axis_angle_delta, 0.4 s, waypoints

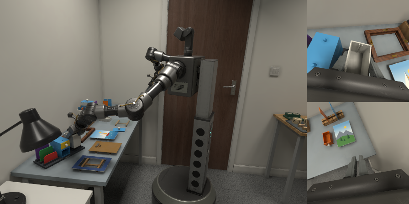R 551 -318 950, 57 10 -82, 17 -98 0, 8. L 569 663 842, 68 -5 -73, -7 -100 0, 56. Base. Camera -358 1454 1397, 41 -87 -28, -90 -43 3

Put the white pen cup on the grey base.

right position: 0.0 0.0 0.0; rotation: -0.06 -0.58 0.81 0.2; gripper: 0.9
left position: 0.0 0.0 -0.8; rotation: 0.72 0.52 0.47 0.1; gripper: 5.1
base: 0.0 0.0 0.0
